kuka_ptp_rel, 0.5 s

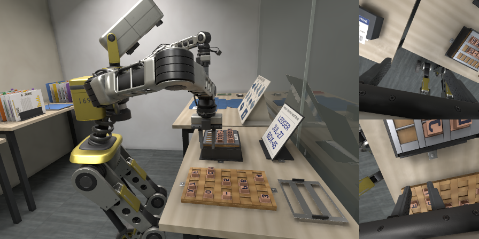R joints 107 41 -117 115 -85 70 -6, 389 -151 855, 0 0 -100, 97 -23 0, 33. L joints 125 51 -106 91 112 -102 40, 447 276 1067, 0 0 -100, 0 -100 0, 110. Torso joints 343. Base. Camera 274 -892 1183, 2 96 -28, 100 -3 -5

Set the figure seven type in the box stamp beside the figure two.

R: PTP_REL {A1 0.19, A2 23.90, A3 -7.09, A4 11.58, A5 -10.72, A6 0.49, A7 -9.61}
L: PTP_REL {A1 -0.02, A2 0.05, A3 -0.01, A4 0.05, A5 -0.02, A6 0.03, A7 -0.01}
